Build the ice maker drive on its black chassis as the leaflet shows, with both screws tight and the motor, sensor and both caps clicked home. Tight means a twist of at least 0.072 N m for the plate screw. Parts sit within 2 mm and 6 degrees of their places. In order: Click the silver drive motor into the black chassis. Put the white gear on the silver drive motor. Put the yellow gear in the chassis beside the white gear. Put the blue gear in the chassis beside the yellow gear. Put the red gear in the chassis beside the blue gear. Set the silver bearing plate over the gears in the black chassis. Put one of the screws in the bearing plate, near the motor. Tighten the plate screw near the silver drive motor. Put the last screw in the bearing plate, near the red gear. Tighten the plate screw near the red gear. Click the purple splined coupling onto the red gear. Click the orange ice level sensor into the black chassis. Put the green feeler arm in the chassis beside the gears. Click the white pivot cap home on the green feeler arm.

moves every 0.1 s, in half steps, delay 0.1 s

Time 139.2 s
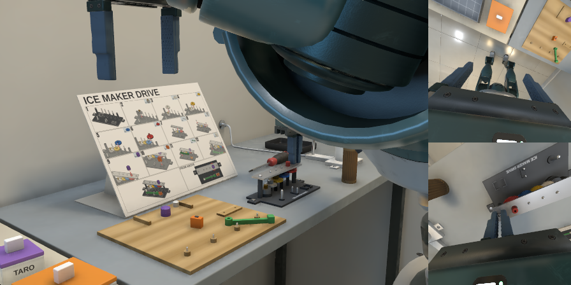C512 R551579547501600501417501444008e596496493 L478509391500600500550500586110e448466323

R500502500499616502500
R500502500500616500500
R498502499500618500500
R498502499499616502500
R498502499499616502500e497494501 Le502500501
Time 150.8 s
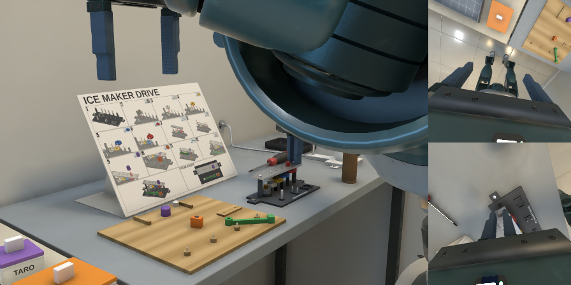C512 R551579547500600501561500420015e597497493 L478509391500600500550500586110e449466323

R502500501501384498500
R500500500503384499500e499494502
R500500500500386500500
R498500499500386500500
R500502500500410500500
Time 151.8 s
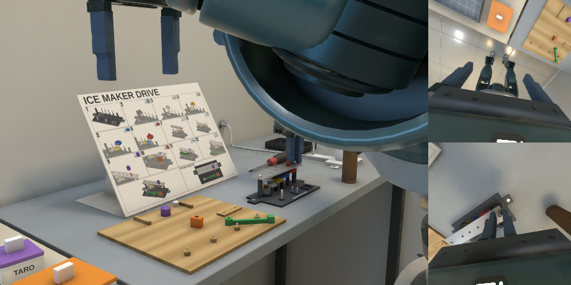C512 R551579547500600500587500550015e597497493 L478509391500600500550500586110e449466323

hold
hold
R500500500500526500500
R500500500500570500500
R500500500500602500500
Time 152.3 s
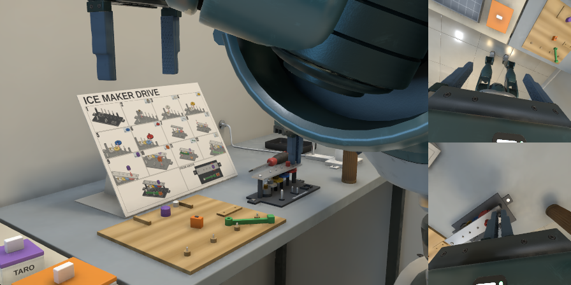C512 R551579547500600500590500545008e597497493 L478509391500600500550500586110e449466323

R498500499500612500500
R498500499500614500500
R498500499499614502500
R498500499499616502500e499494502
R498500499499616502500
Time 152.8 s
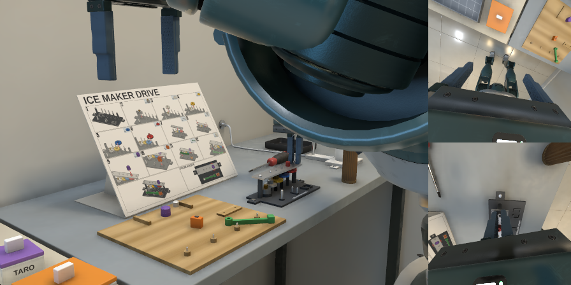C512 R551579547500600501587500451008e597497493 L478509391500600500550500586110e449466323

R498500499500616500500
R498500499499616502500
R498500499499614502500
R498500499499616502500
R498500499500616500500
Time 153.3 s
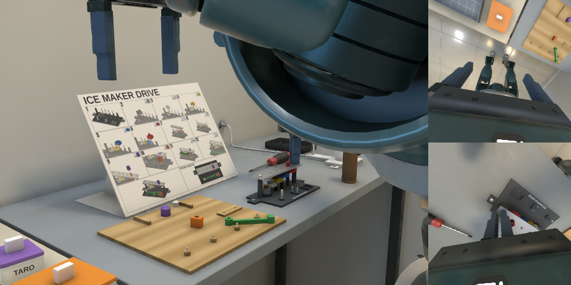C512 R551579547501600501504501400008e597497493 L478509391500600500550500586110e449466323

R498500499500614500500e497494501
R498500499499614502500
R498500499499616502500
R498500499499616502500
R498500499500616500500
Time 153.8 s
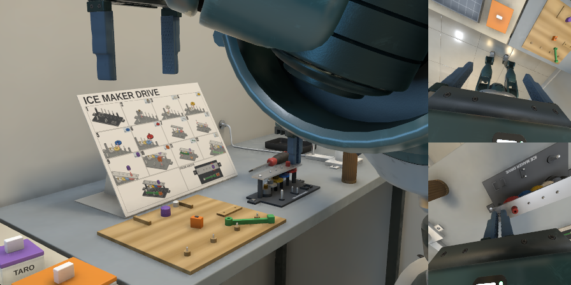C512 R551579547501600500417501445008e596496493 L478509391500600500550500586110e449466323

R498500499500616500500
R498500499500616500500e497496501
R500500500499616502500
R500500500499616502500
R500500500499616502500
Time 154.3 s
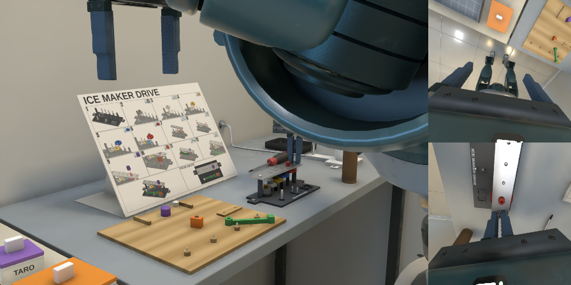C512 R551579547501600500410501544008e596496494 L478509391500600500550500586110e449466323

R498500499500614500500
R498500499500614500500
R498500499500616500500e499492502
R500500500499616502500
R500500500499616502500
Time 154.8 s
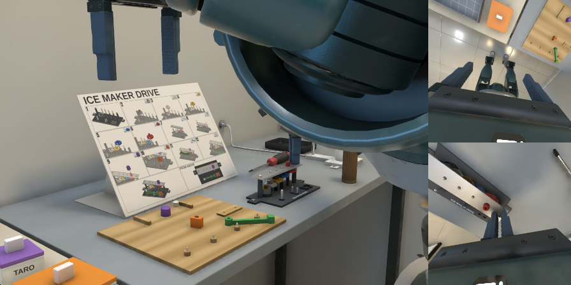C512 R551579547501600500491500600008e596496494 L478509391500600500550500586110e449466323

R500500500499590502500
R498500499499548502500
hold
hold
hold
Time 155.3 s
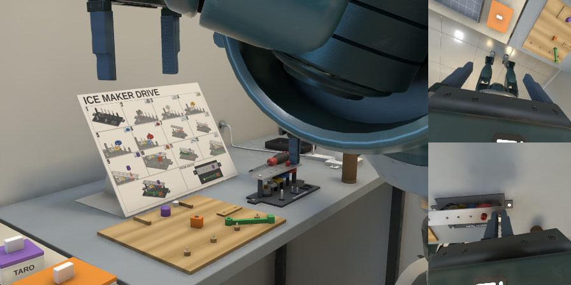C512 R551579547500600500551500586008e596495494 L478509391500600500550500586110e449466323

R498500499500500500510
R500500500500500500507
hold
R502500501
R500500500500474500500
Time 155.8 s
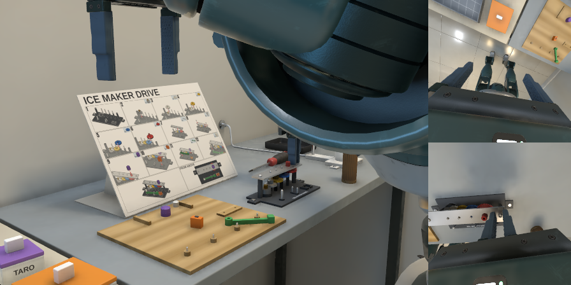C512 R551579547500600500551500586015e596495494 L478509391500600500550500586110e449466322

R500500500500432500500
R500500500500398500500
R502500501500386500500
R500500500502384501500
R500500500500384500500e500496500
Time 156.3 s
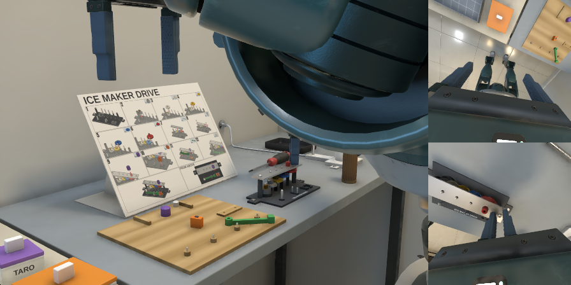C512 R551579547500600500491500600015e596496494 L478509391500600500550500586110e449466323

R500500500500386500500
R500500500501384498500
R502500501503384499500
R500500500500386500500
R500500500500386500500
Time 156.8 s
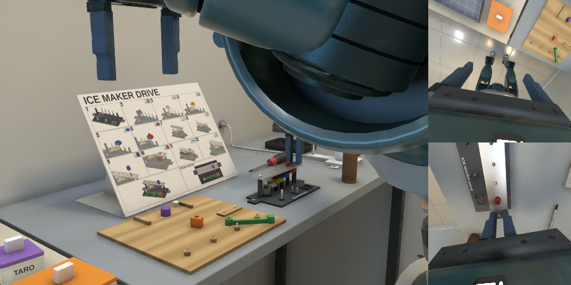C512 R551579547501600500410501544015e596496494 L478509391500600500550500586110e449466323

R498500499500386500500
R500500500500384500500e499496502
R500500500500384500500
R500500500500384500500
R502500501501384498500
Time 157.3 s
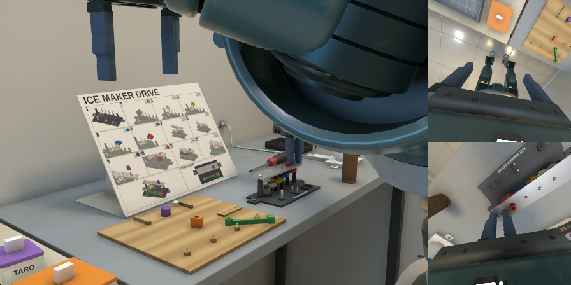C512 R551579547501600500416501446015e596496494 L478509391500600500550500586110e449466323

R500500500502384501500
R500500500500384500500
R500500500500384500500
R498500499500384500500e497496503
R500500500500384500500
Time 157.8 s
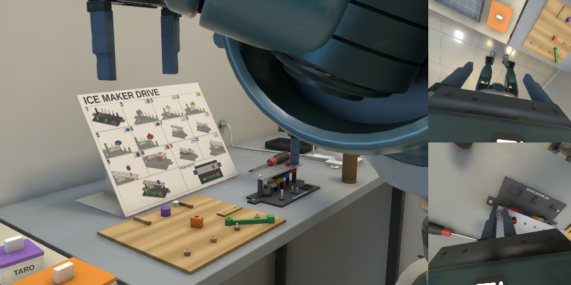C512 R551579547501600501503501400015e597497493 L478509391500600500550500586110e449466323

R500500500500384500500
R500500500501386498500
R500500500501386498500
R500500500500384500500
R500500500500384500500
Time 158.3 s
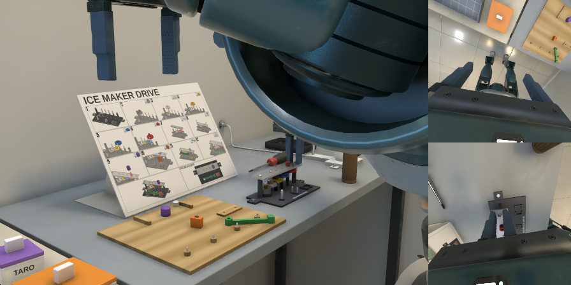C512 R551579547501600501592500460015e597497493 L478509391500600500550500586110e449466323

R500500500500384500500
R500500500500386500500
R502500501500410500500e497494503
R500500500500452500500
hold
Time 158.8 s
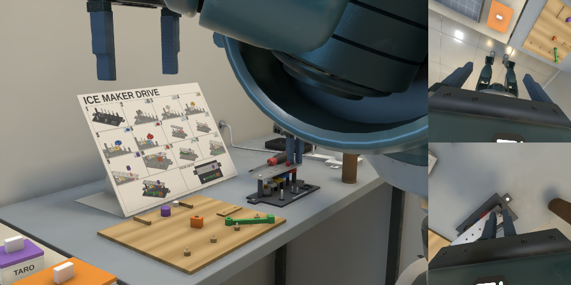C512 R551579547500600500590500544015e597497493 L478509391500600500550500586110e449466323

hold
R500500500500502500485
hold
hold
hold
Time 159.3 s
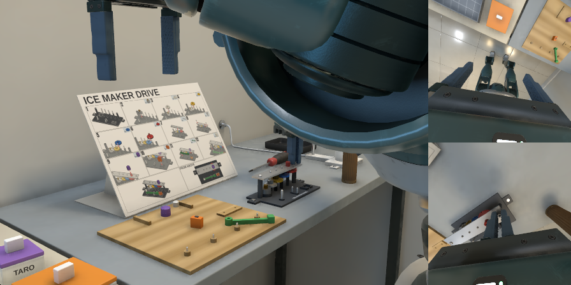C512 R551579547500600500587500550008e597496493 L478509391500600500550500586110e449466323

R500500500500524500500
R500500500500568500500
R500500500500602500500
R498500499500614500500
R498500499500614500500
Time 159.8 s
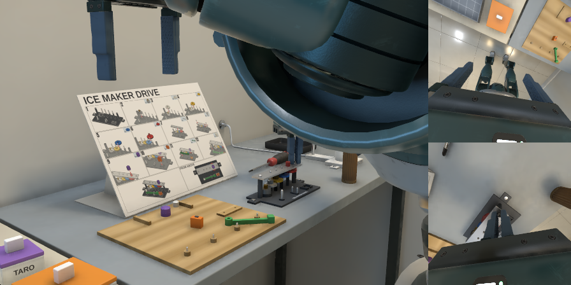C512 R551579547500600500599500511008e597497493 L478509391500600500550500586110e449466323

R498500499499616502500
R498500499499616502500
R500500500499616502500
R500500500500616500500
R500500500500614500500e500494500
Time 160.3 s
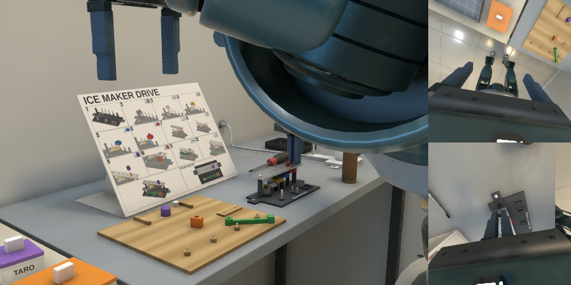C512 R551579547500600500561500421008e597497493 L478509391500600500550500586110e449466323

R498500499500614500500
R498500499500616500500
R498500499502616501500
R500500500502614501500
R500500500500616500500
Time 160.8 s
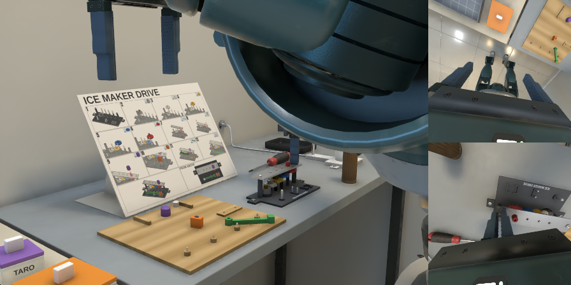C512 R551579547501600501464501407008e596496493 L478509391500600500550500586110e449466323

R500500500499616502500e497494501 Le500502500
R498500499500614500500
R498500499500616500500
R498500499500616500500
R500500500500616500500
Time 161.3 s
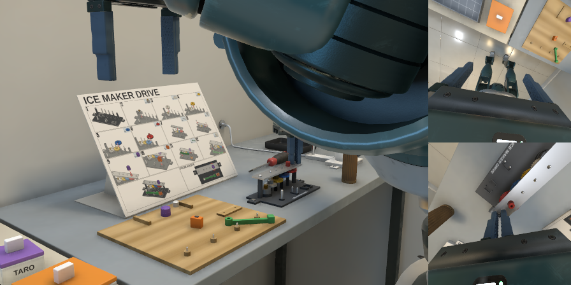C512 R551579547501600500401501483008e596496494 L478509391500600500550500586110e449466323

R500500500500616500500
R500500500500616500500
R498500499500614500500
R498500499500616500500e497492503
R498500499499616502500
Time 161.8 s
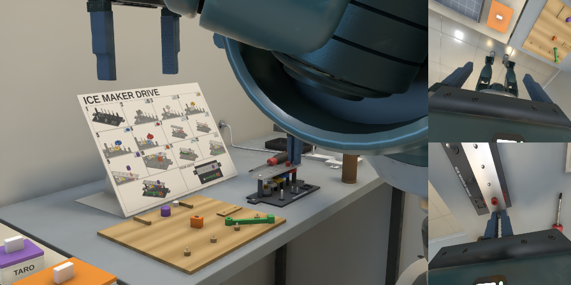C512 R551579547501600500434501575008e596496494 L478509391500600500550500586110e449466323

R498500499499616502500
R498500499499616502500
R498500499500616500500
R498500499500592500500
R498500499499548502500
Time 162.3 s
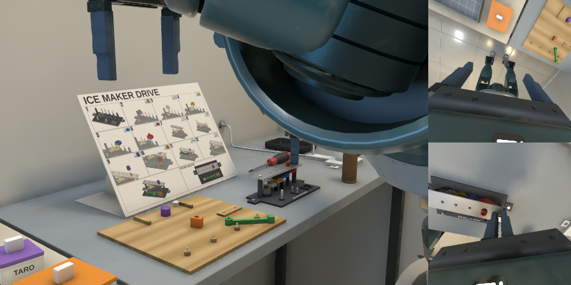C512 R551579547501600500531500595008e596495494 L478509391500600500550500586110e449466323

hold
hold
R498500499500500500510
R498500499500500500507
hold
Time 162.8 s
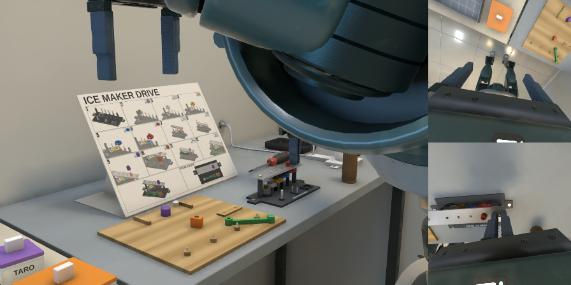C512 R551579547501600500550500586008e596495494 L478509391500600500550500586110e449466323

hold
R502500501500492500500
R502500501500454500500
R502500501500412500500
R502500501500390500500
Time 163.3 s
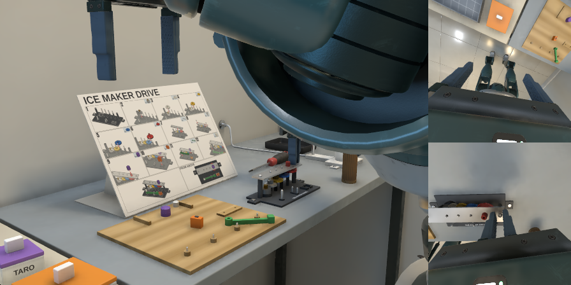C512 R551579547500600500539500592015e596496494 L478509391500600500550500586110e449466323

R500500500500386500500e499494502
R500500500500384500500
R498500499500384500500
R500502500500384500500
R502500501502386501500
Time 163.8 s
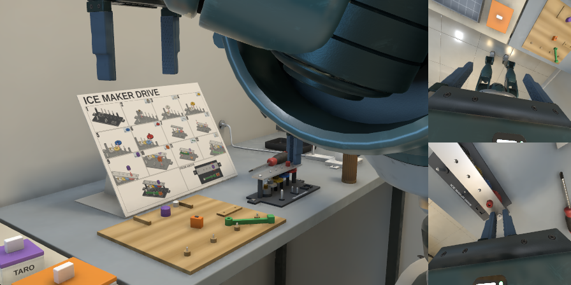C512 R551579547501600500443501582015e596495494 L478509391500600500550500586110e449466323

R500500500502384501500
R500500500501384498500
R500500500501386498500
R500500500500384500500
R500500500500384500500e499498502
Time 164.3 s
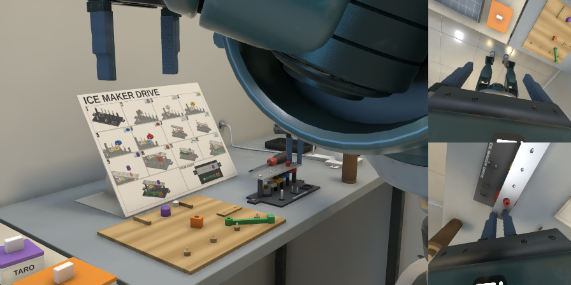C512 R551579547501600500400501494015e596496493 L478509391500600500550500586110e449466323

R500500500500384500500
R500500500500384500500
R500500500501384498500
R500500500501386498500
R498500499500386500500
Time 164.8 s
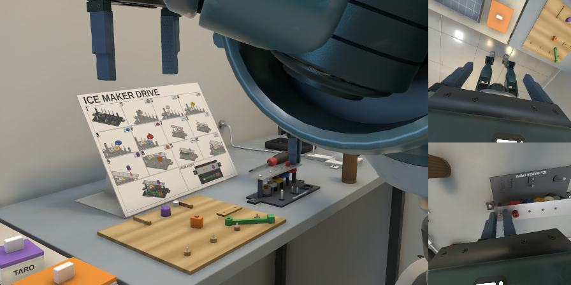C512 R551579547501600501454501411015e596496493 L478509391500600500550500586110e449466323

R500500500500384500500e502494501
R500500500500384500500
R500500500500384500500
R500500500500384500500
R500500500500384500500
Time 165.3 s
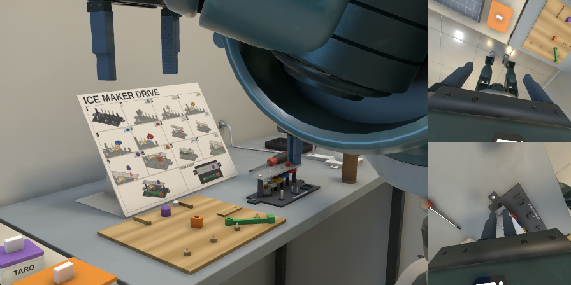C512 R551579547500600501552501415015e597496493 L478509391500600500550500586110e449466323

R500500500500386500500
R500500500501386498500
R500500500501386498500
R500500500500384500500
R500500500500392500500e497496503
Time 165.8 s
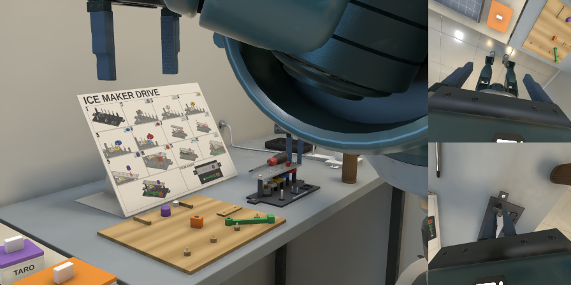C512 R551579547500600501600500500015e597497493 L478509391500600500550500586110e449466323

R502502501500428500500
hold
R500500500
R500500500500500500485
hold
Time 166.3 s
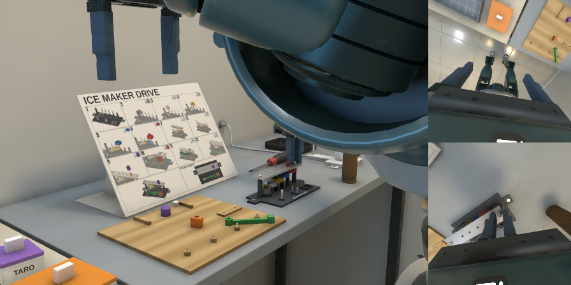C512 R551579547500600500587500550015e597497493 L478509391500600500550500586110e449466323

hold
hold
R500500500500508500500
R500500500500546500500
R500500500500588500500
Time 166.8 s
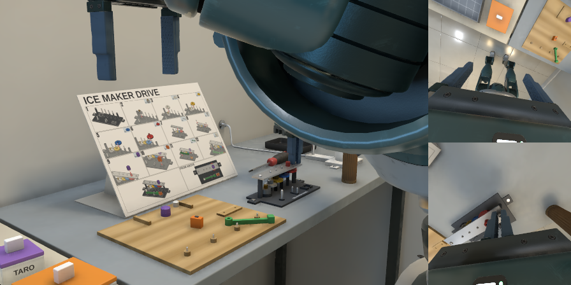C512 R551579547500600500587500548008e597497493 L478509391500600500550500586110e449466323

R498500499500610500500
R498500499500614500500
R498500499499616502500
R498500499499614502500
R498500499499616502500
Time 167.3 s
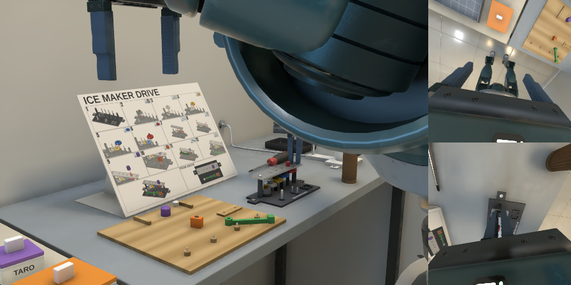C512 R551579547501600501592500461008e597497493 L478509391500600500550500586110e449466323

R498500499500616500500e497494501
R498500499502616501500
R498500499502616501500
R498500499501614503500
R498500499501616503500
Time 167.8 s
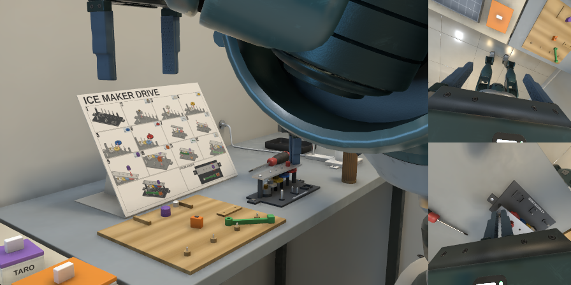C512 R551579547501600500514500401008e596496493 L478509391500600500550500586110e449466323

R498500499500616500500
R498500499500616500500e497494501
R498500499500614500500
R498500499500616500500
R498500499500616500500
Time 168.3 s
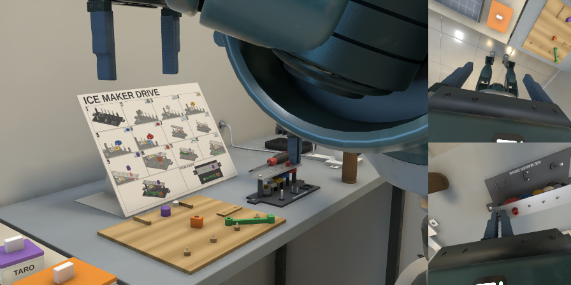C512 R551579547501600500423501437008e596496494 L478509391500600500550500586110e449466323

R498500499500616500500
R500500500500616500500
R500500500500616500500
R500500500500616500500e499494502
R498500499500616500500
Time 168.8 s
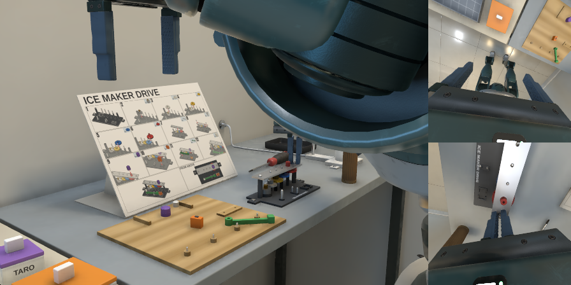C512 R551579547501600500406501533008e596496493 L478509391500600500550500586110e449466323

R498500499500616500500
R498500499500618500500
R500500500499618502500
R500500500499616502500
R500500500500614500500
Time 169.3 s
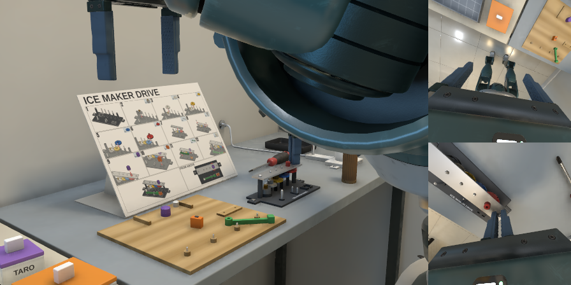C512 R551579547500600500481500598008e596496494 L478509391500600500550500586110e449466323

R498500499500608500500e497494501
R498500499499570502500
R498500499499528502500
hold
hold
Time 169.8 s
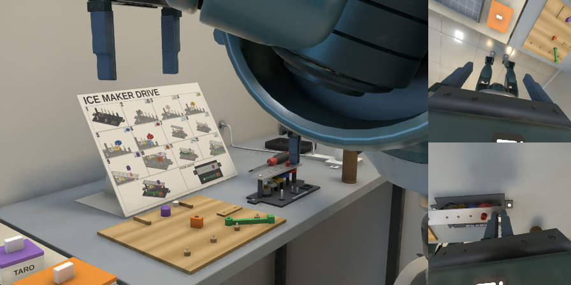C512 R551579547500600500550500587008e596495494 L478509391500600500550500586110e449466323

R500500500500500500510
R498500499500500500507
hold
hold
R502500501500492500500
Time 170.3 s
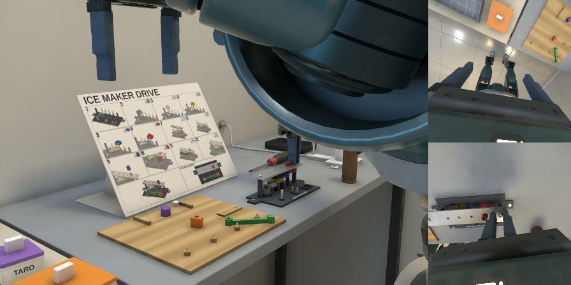C512 R551579547500600500550500586015e595495494 L478509391500600500550500586110e449466322

R502500501500454500500
R502500501500412500500
R502500501500390500500
R500500500500384500500
R500500500500384500500
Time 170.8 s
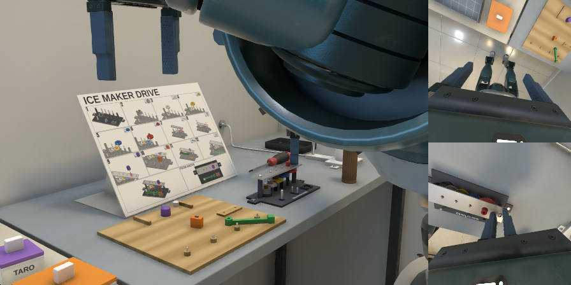C512 R551579547500600500501500600015e596496494 L478509391500600500550500586110e449466323

R500500500500384500500
R500502500502384501500e500496500 Le502500501
R500500500502384501500
R500500500501384498500
R502502501501386498500
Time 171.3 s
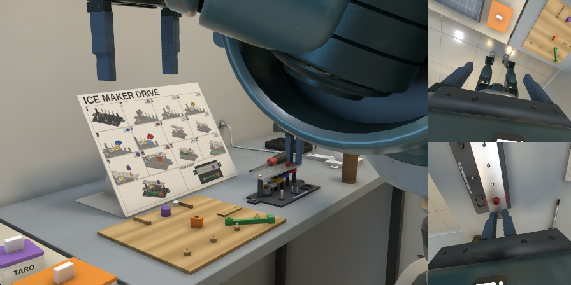C512 R551579547500600500414500552015e596496494 L478509391500600500550500586110e449466322

R500500500500384500500
R501500498500384500500
R500500500500384500500
R500502500500384500500
R499500502500384500500e500496500
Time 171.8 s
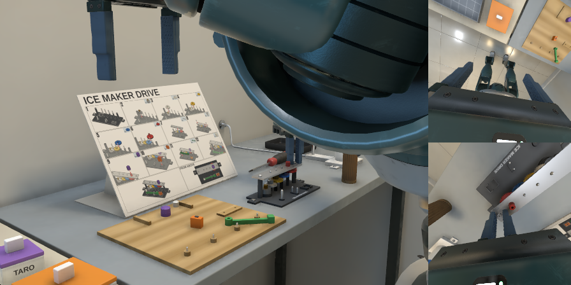C512 R551579547501600500411501454015e596496493 L478509391500600500550500586110e449466322

R500500500503384499500
R500500500503384499500
R500500500500384500500
R500502500498382499500
R500502500500384500500
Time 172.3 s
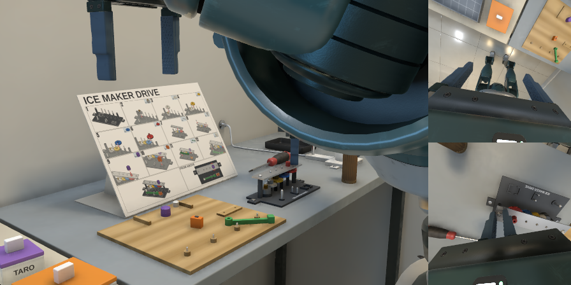C512 R551579547501600501494501400015e597496493 L478509391500600500550500586110e449466322

R500500500501384498500
R502500501500392500500e499496502
R500502500500430500500
hold
R500500500500494500500
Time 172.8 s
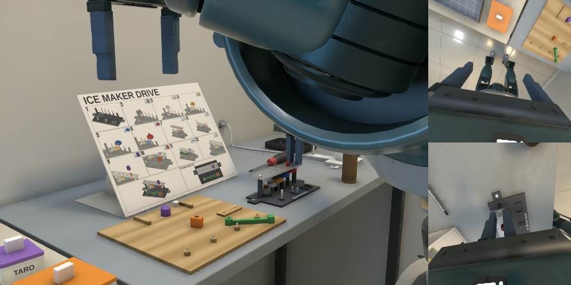C512 R551579547500600501575500434015e597496493 L478509391500600500550500586110e449466322

R500500500500500500485
hold
hold
hold
R500500500500508500500
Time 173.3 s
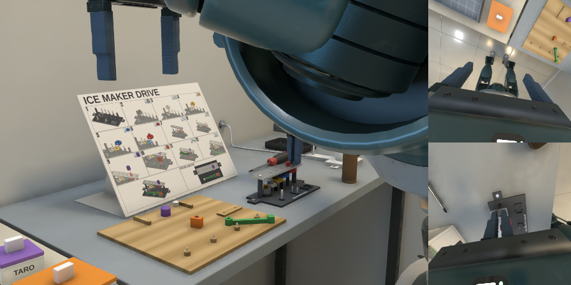C512 R551579547500600501577500436008e597496493 L478509391500600500550500586110e449466322

R500500500500546500500
R500500500500588500500
R500500500500610500500
R500502500499614502500
R500502500499616502500
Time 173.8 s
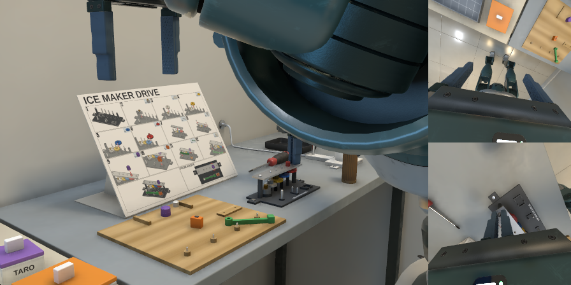C512 R551579547501600501536500407008e597497493 L478509391500600500550500586110e449466322

R500500500500616500500
R500500500500618500500e497494503
R500500500500616500500
R500502500500616500500
R500502500500616500500
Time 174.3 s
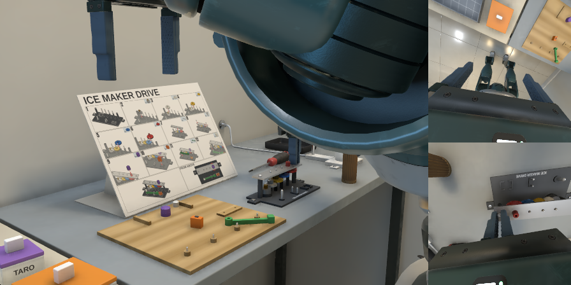C512 R551579547501600500438501422008e596496494 L478509391500600500550500586110e449466322

R500502500500616500500
R500502500500616500500
R498502499500616500500
R498502499500616500500e500494500
R498502499500614500500
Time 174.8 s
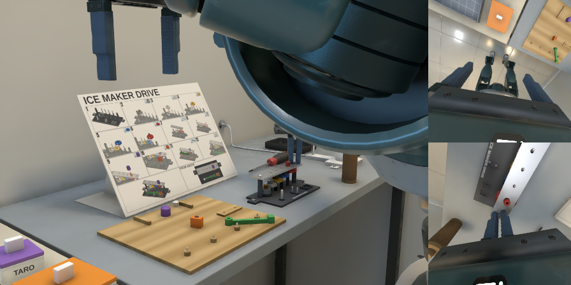C512 R551579547501600500401501514008e596496494 L478509391500600500550500586110e449466322

R498502499500614500500
R498502499499618502500
R500502500499618502500
R500502500500618500500
R500502500500616500500e499494502
